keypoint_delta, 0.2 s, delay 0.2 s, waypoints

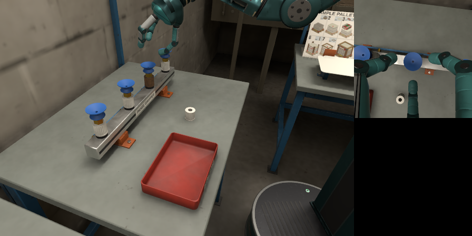R -78 251 733, -49 87 12, 63 25 74, 61, tips 0 -39 153, 34 19 153, -34 19 153. Camera 477, 1 59 80, 100 -1 0

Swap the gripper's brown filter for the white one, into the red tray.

R500526500498499495502502503t500499500i500500500m500500500
